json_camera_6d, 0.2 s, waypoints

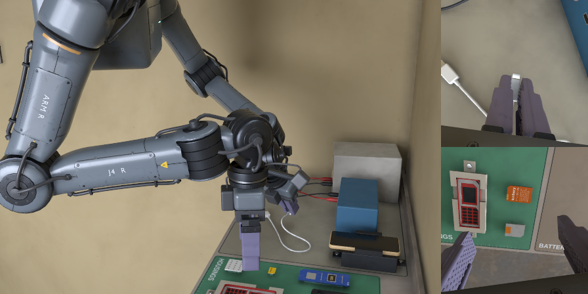R 50 175 867, 3 95 32, 1 32 -95, 94. L 186 160 1308, 39 65 65, 75 19 -63, 11. Base. Camera 623, -3 -95 -31
{"right": {"position": [0.050, 0.175, 0.867], "rotation": [0.999, -0.034, -0.004, 0.007, 0.320, -0.947], "gripper": 0.094}, "left": {"position": [0.186, 0.160, 1.308], "rotation": [0.538, -0.735, 0.413, 0.750, 0.193, -0.633], "gripper": 0.011}, "base": [0.000, 0.000, 0.000]}

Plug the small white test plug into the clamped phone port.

{"right": {"position": [0.050, 0.175, 0.867], "rotation": [0.999, -0.034, -0.004, 0.007, 0.320, -0.947], "gripper": 0.094}, "left": {"position": [0.186, 0.165, 1.280], "rotation": [0.674, -0.688, 0.270, 0.567, 0.246, -0.786], "gripper": 0.000}, "base": [0.000, 0.000, 0.000]}
